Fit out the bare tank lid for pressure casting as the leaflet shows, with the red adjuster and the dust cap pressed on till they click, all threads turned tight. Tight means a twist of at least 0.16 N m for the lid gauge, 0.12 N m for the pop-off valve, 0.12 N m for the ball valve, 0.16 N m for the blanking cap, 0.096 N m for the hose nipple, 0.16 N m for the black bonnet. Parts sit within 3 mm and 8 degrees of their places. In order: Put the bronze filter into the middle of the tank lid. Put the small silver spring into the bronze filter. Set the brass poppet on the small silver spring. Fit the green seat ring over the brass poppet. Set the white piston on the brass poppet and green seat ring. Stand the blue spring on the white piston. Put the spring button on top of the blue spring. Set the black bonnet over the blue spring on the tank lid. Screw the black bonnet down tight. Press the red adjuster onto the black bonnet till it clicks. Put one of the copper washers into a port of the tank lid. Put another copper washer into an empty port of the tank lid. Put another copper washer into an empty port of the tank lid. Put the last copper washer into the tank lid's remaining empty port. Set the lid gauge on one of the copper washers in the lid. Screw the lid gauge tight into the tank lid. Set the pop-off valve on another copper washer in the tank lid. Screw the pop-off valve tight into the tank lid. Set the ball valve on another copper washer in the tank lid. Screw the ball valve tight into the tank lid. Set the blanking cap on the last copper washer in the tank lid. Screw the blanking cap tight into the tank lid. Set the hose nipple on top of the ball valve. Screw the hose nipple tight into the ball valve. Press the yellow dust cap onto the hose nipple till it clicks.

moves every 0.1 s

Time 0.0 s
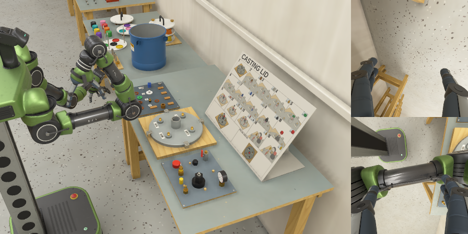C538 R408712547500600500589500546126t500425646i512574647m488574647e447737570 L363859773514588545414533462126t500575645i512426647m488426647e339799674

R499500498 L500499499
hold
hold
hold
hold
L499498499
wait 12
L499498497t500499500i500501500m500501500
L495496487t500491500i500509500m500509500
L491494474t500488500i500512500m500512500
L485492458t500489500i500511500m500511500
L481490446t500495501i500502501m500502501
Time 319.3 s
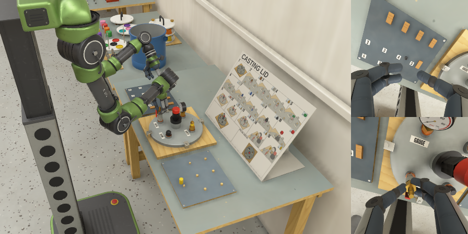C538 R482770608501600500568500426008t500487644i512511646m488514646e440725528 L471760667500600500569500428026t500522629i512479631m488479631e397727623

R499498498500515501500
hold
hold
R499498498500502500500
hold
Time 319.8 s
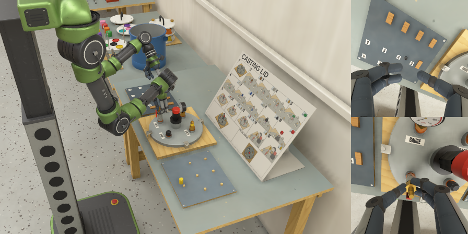C538 R482770608500600500560500420008t500487644i512511646m488514646e439725527 L471761667500600500569500428026t500522629i512479631m488479631e397727623

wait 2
Rt500518492i500486494m500485494
Rt500499500i500499500m500499500
Rt500499500i500502500m500501500
Rt500498500i500503500m500502500
Rt500498499i500504499m500503499
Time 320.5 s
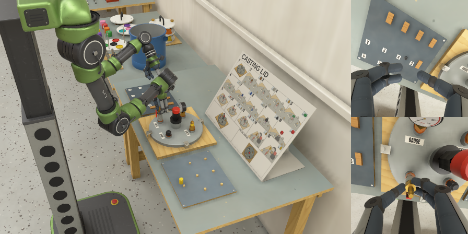C538 R482769608500600500560500420013t500484645i512513646m488516647e439725527 L471760667500600500569500428026t500522629i512479631m488479631e397727623

Rt500494500i500509500m500506500
Rt500492501i500510500m500507500
Rt500495501i500509500m500505500
Ri500503500m500502500
hold
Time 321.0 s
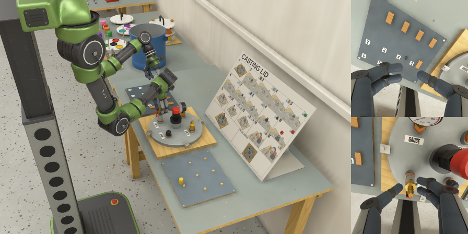C538 R482769608500600500560500420029t500477645i512523646m488523646e439725527 L471760667500600500569500428026t500522629i512479631m488479631e397727623

Rm500499500
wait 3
R499491498
R499478498i500499501
R501467492500503500500
R504463481500508500500
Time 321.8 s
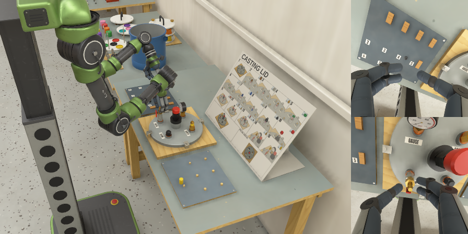C538 R482764608500600500559500419028t500477645i512522647m488522646e439725527 L471760667500600500569500428026t500522629i512479631m488479631e397727623

R508469466500514500500
R512482452500519500500
R514495443500522500500
R514504439500524500500
R514508438500524500500
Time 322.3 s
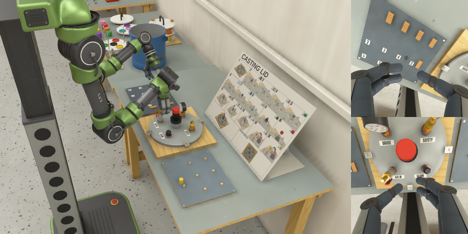C538 R487757589500600500536500407028t500477645i512522647m488522646e433728517 L471760667500600500569500428026t500522629i512479631m488479631e397727623

R515510439500524500500
R515511439499524500500
R515512440499524500500
R514513440499524500500
R514514440499524499500
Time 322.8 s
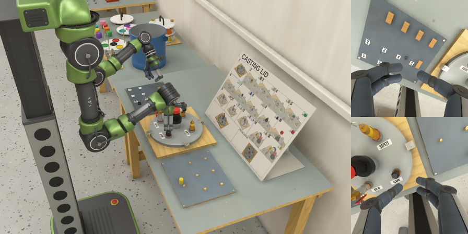C538 R494762564499600500501501400028t500477645i512522647m488522646e421728507 L471760667500600500569500428026t500522629i512479631m488479631e397727623

R514515440499524499500
R514516440499524499500
R515517440500524499500
R514518440499524500500
R514519441499524500500
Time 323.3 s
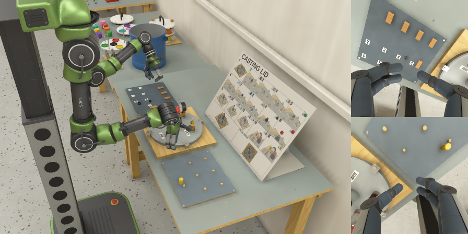C538 R501768539500600501467501406028t500477645i512522647m488522646e412728506 L471760667500600500569500428026t500522629i512479631m488479631e397727623

R514520442499524500500
R515521442499524499500
R514523443499524499500
R513525449499522499500
R510526459499519500500
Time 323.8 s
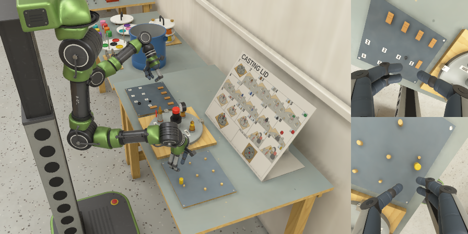C538 R508778515500600501436500423028t500477645i512522647m488522646e411727509 L471760667500600500569500428026t500522629i512479631m488479631e397727623

R507522472499514500500
R504513484
R501505493
hold
hold
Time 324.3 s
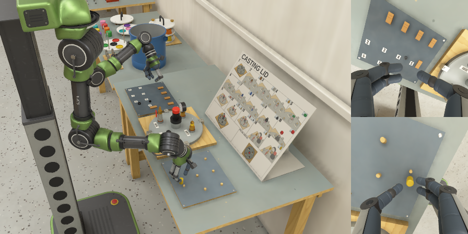C538 R510783508500600500427500431028t500477645i512522647m488522646e412728510 L471760667500600500569500428026t500522629i512479631m488479631e397727623

R499506500
R499513501
R499517501
R499516500
hold
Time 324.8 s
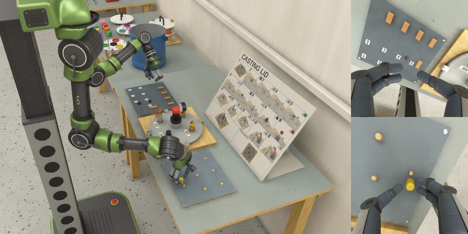C538 R510789508500600500428500431028t500477645i512522647m488522646e412728510 L471760667500600500569500428026t500522629i512479631m488479631e397727623

R499505499
hold
hold
hold
Rt500504501i500494500m500496501
hold
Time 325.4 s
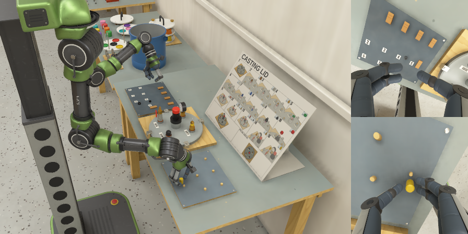C538 R510790508500600500428500431024t500479646i512519647m488520647e412728510 L471760667500600500569500428026t500522629i512479631m488479631e397727623

Rt500504500i500494499m500495500
Rt500506500i500494500m500494500
Rt500506500i500494500m500494500
Rt500505500m500494500
Rt500506500i500494500m500494500
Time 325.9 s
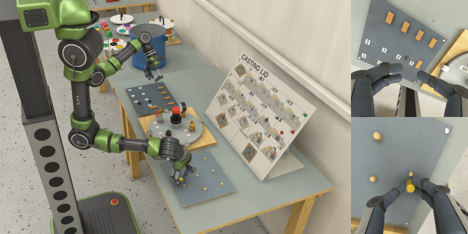C538 R510790508500600500428500431010t500486646i512512647m488513647e412728510 L471760667500600500569500428026t500522629i512479631m488479631e397727623

Rt500502499i500498499m500498499
Rt500505498i500497498m500496498
Rt500508496i500495497m500494497
Rt500510496i500493497m500492497
Rt500509496
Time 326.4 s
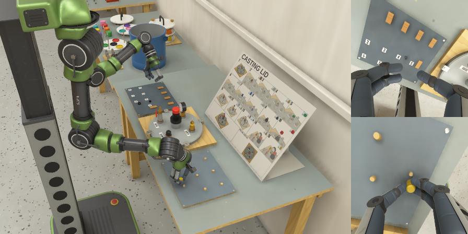C538 R510790508500600500428500431008t500487645i512511646m488513647e412728510 L471760667500600500569500428026t500522629i512479631m488479631e397727623

hold
Rt500508497
Rm500492497
hold
hold
R500493500
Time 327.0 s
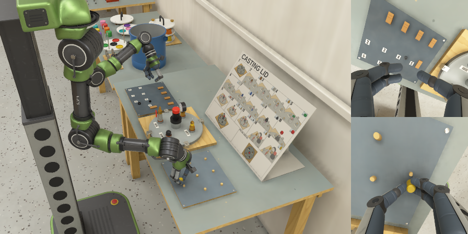C538 R510790508500600500428500431008t500487645i512511646m488513647e412728510 L471760667500600500569500428026t500522629i512479631m488479631e397727623

R499485502500498500500
R497473509500494500500
R494464519500489500500
R490460534500484500500
R487460546501480500500
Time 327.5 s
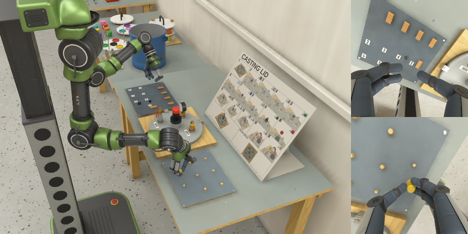C538 R508779513500600499435500424008t500487645i512511646m488513647e411728509 L471760667500600500569500428026t500522629i512479631m488479631e397727623

R485464556501479500500
R483469561501479500500
R482473563500479500500
R482477565501478500500
R482479566501478500500
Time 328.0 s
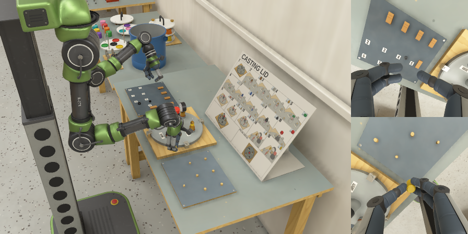C538 R501766538501600499461499408008t500487645i512511646m488513647e411728505 L471760667500600500569500428026t500522629i512479631m488479631e397727623

R482481566501478501500
R482483567501478501500
R482485567501479501500
R482486568501479500500
R482487568501479500500
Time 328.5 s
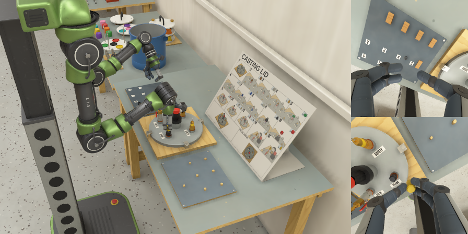C538 R494759566500600499492499400008t500487645i512511646m488513647e421728506 L471760667500600500569500428026t500522629i512479631m488479631e397727623

R481489569501478500500
R481490569501478501500
R481493569501478501500
R482495567501479501500
R484499559501481500500
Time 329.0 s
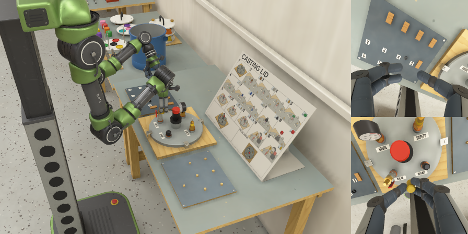C538 R486755595500600499523499403008t500487645i512511646m488513647e434727518 L471760667500600500569500428026t500522629i512479631m488479631e397727623

R487503548501485500500
R491504530501490500500
hold
hold
hold
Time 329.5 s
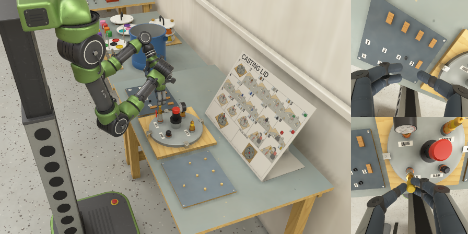C538 R482756608500600500537500407008t500487645i512511646m488513647e438726526 L471760667500600500569500428026t500522629i512479631m488479631e397727623

hold
Rt500507497i500494498m500491496
hold
R500500499
hold
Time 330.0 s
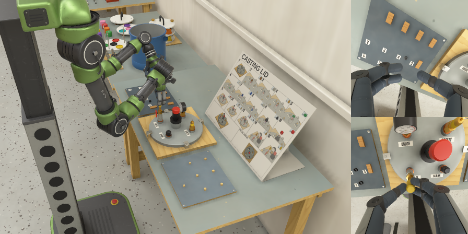C538 R482757608500600500537500407008t500487645i512510646m488512646e438726526 L471760667500600500569500428026t500522629i512479631m488479631e397727623

hold
R500507499t500517492i500488495m500485493
R500514499t500528484i500478490m500476488
R500519499t500535477i500473485m500470483
R500517499i500473485
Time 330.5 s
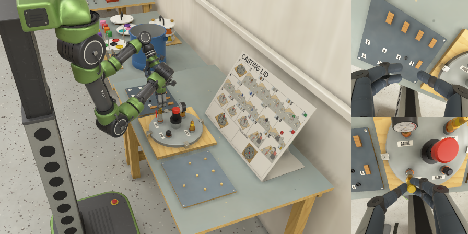C538 R482761608500600500537500407004t500490643i512509646m488512646e437726525 L471760667500600500569500428026t500522629i512479631m488479631e397727623

R500514499t500532479
R500512498t500532479i500472484m500471485
R500513498m500471484
R500514498
R500515497
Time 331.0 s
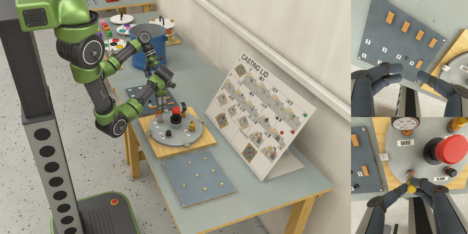C538 R482764608501600500537500407003t500490643i512509646m488512646e437726525 L471760667500600500569500428026t500522629i512479631m488479631e397727623

R500517497
R500517497
hold
R500516497
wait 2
R500512497
R500508497
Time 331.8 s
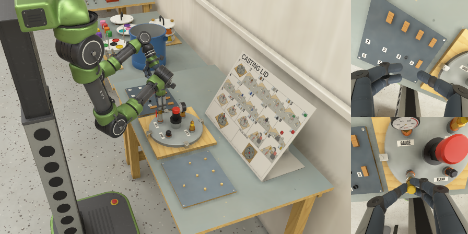C538 R482764609501600500537500407004t500490643i512509645m488512646e437726525 L471760667500600500569500428026t500522629i512479631m488479631e397727623

R500504497
R500501497
R500498497
R500497497
R500497497
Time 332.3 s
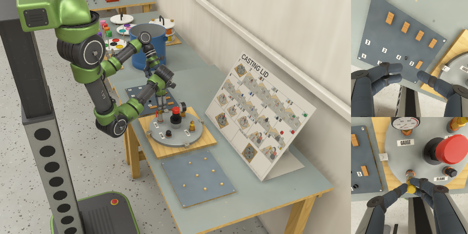C538 R482764609501600500537499407004t500490643i512509646m488512646e437726525 L471760667500600500569500428026t500522629i512479631m488479631e397727623

hold
hold
R499499498500500500500
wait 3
R499499499
hold
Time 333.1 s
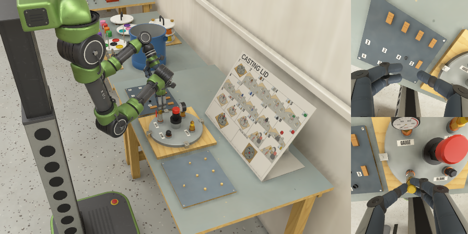C538 R482764609501600499537499407004t500490643i512509646m488512646e437726525 L471760667500600500569500428026t500522629i512479631m488479631e397727623

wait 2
R500499498t500524487i500480490m500479490
R500498497t500507497i500494498m500493498
R500497497t500499500i500501500m500501500
Rt500498500i500502500m500502500
R500498497t500498500i500503500m500504500
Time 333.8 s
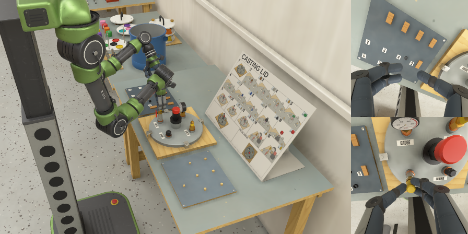C538 R482763608501600499537499407010t500486644i512511646m488514647e437726525 L471760667500600500569500428026t500522629i512479631m488479631e397727623

Rt500497500i500506500m500504500
R500499498t500493500i500511500m500507500
Rt500491500m500505500
Rt500493501i500506500
Rt500498501i500502500
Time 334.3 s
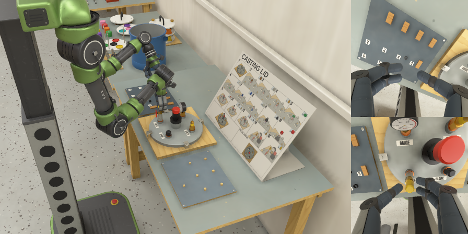C538 R483763608500600500537499407027t500477645i512521646m488521647e437726525 L471760667500600500569500428026t500522629i512479631m488479631e397727623

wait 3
R499499499
R499496499
R499487499
R501477496
R507472484501502500500
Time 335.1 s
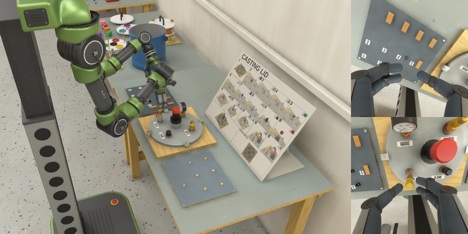C538 R483759608501600500537499407027t500478645i512521646m488521647e437726525 L471760667500600500569500428026t500522629i512479631m488479631e397727623

R514474470501504500500
R521482456500506500500
R525489447500507501500
R528495442500508500500
R529499440500508500500
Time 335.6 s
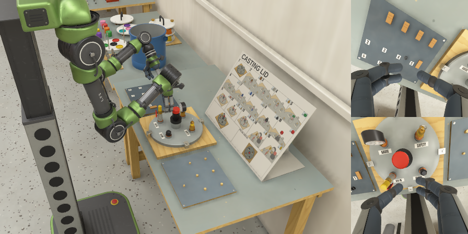C538 R493753589500600501528501404027t500478645i512521646m488521647e437727519 L471760667500600500569500428026t500522629i512479631m488479631e397727623

R529502440499508500500
R529503440499507500500
R529504441499507500500
R529505440499508500500
R529506440499508500500
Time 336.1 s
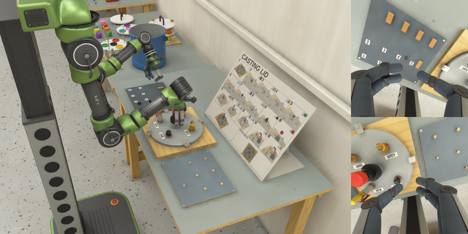C538 R506754564500600500517501401027t500478645i512521646m488521647e435728513 L471760667500600500569500428026t500522629i512479631m488479631e397727623

R529507440499508500500
R529507441499507499500
R529508441499507499500
R528508442500507499500
R527509443500508500500
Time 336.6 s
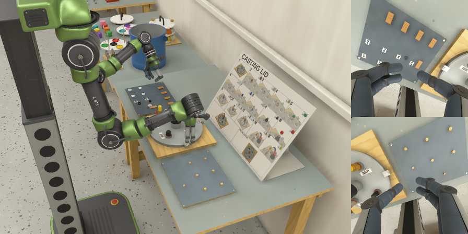C538 R519758539500600501507501400027t500478645i512521646m488521647e438727510 L471760667500600500569500428026t500522629i512479631m488479631e397727623

R524508450499507500500
R519507460499505500500
R511504476
R505502488
hold
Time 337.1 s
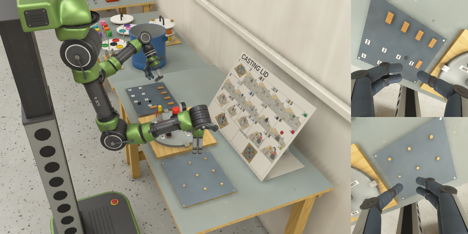C538 R526760527500600500501500400027t500478645i512521646m488521647e442727508 L471760667500600500569500428026t500522629i512479631m488479631e397727623

hold
R499499500
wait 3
R499499501
hold
hold
